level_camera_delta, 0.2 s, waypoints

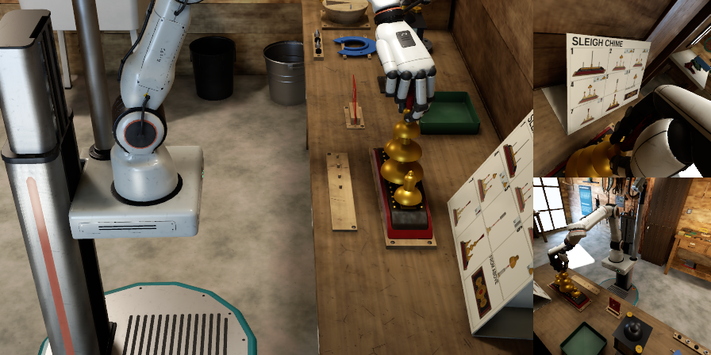R 309 804 1437, 1 100 0, 37 0 -93, 14, tips 18 49 176, 34 83 178, 9 86 177, -14 61 79, -31 60 72. Base. Camera 1040, -1 57 82, 100 1 0

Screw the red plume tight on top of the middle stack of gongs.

R500498500500516500487t511529490i497486495m499487495r500500500l501499500 B500500500
